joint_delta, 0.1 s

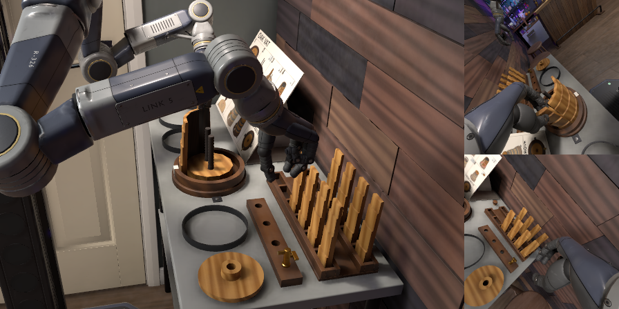R joints 102 57 -85 110 71 -69 -18, 398 -370 274, 0 0 -100, 94 34 0, 26, tips 15 26 124, 24 67 125, 6 67 125, -10 40 66, -21 39 59. L joints 52 10 -44 100 52 -107 -82, 358 145 176, 0 -9 -100, 0 100 -9, 5, tips 15 -36 124, 24 -55 125, 7 -56 125, -10 -43 56, -22 -42 51. Torso joints 789. Base. Camera 149 -1027 703, 21 84 -50, 97 -23 3

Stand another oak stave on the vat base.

R500500500500500500500499t500500500r500500500l500500500 L492489491506471513507495t502484495i498508497m499507497r500500500l501500500 B500500500
